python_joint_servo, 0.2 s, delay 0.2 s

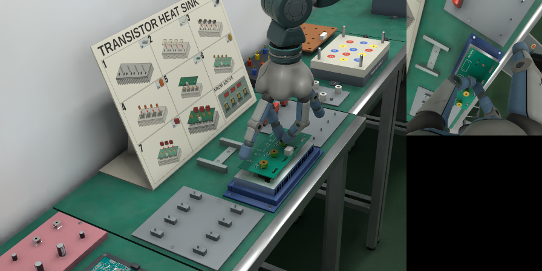R joints 28 -85 13 104 0 62 -112, 405 233 85, 0 0 -100, -98 18 0, 0, tips 0 -8 157, 108 0 150, 0 8 158, -108 0 150. Torso joints 489. Camera -91 1048 659, 56 -65 -51, -78 -62 -6
arm.servo_j([0.483, -1.486, 0.236, 1.818, 0.002, 1.082, -1.963])
arm.gripper.move(0.000)
arm.move_thumb(0.000, -0.008, 0.157)
arm.move_index(0.108, 0.000, 0.150)
arm.move_middle(0.000, 0.008, 0.158)
arm.move_ring(-0.108, 0.000, 0.150)
torso.move(0.489)

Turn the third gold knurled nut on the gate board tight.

arm.servo_j([0.446, -1.445, 0.219, 1.844, 0.001, 1.078, -1.046])
arm.move_thumb(0.000, 0.000, 0.153)
arm.move_index(0.098, 0.000, 0.156)
arm.move_middle(0.000, -0.005, 0.151)
arm.move_ring(-0.098, 0.000, 0.155)
